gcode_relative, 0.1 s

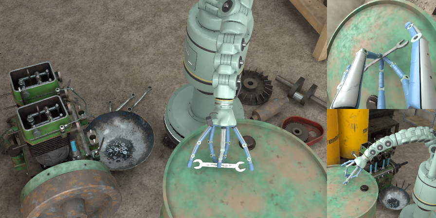R 336 661 906, 28 61 -74, -30 -68 -67, 1, tips 0 -5 191, 102 -33 189, 4 6 191, -4 6 191, -104 -34 189. Camera 847 1316 2221, -25 -56 -79, -93 37 3

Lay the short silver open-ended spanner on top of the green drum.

G91 G1 X-1.1 Y1.6 Z-6.4 A0.0 B0.0 C0.0 S13.2
